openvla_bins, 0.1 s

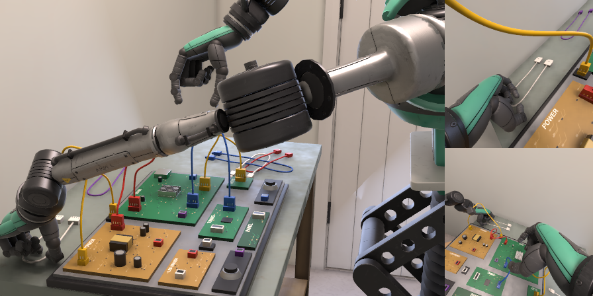R -46 -88 1140, -10 99 -4, -96 -9 25, 32, tips 15 14 124, 15 79 125, 6 44 74, -10 40 66, -22 39 60. L -289 180 1061, 14 86 50, 79 21 -58, 6, tips 18 -32 107, 18 -62 108, 6 -44 74, -10 -40 66, -21 -39 60. Base. Camera 514, 0 -95 -32

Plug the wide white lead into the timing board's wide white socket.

128 128 128 128 128 128 85 128 128 128 128 128 128 128 128 128 128 128 128 128 128 128 128 130 128 128 128 128 16 128 128 128 128 128 128 128 128 128 128 128 128 128 128 128 128 128 128
